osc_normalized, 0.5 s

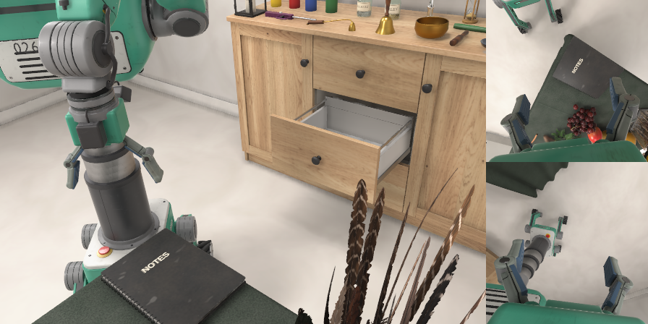R 352 -192 1036, 0 0 -100, 0 -100 0, 116. L 521 198 929, 0 0 -100, 2 100 0, 116. Base. Camera 1099 418 1314, -85 -2 -53, 2 100 -8

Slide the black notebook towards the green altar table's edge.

[0.000, -0.003, 0.000, 0.000, 0.000, 0.000, -1.00, 0.113, 0.107, -0.203, 0.002, -0.005, -0.532, -0.16, 0.000, 0.000, 0.000]
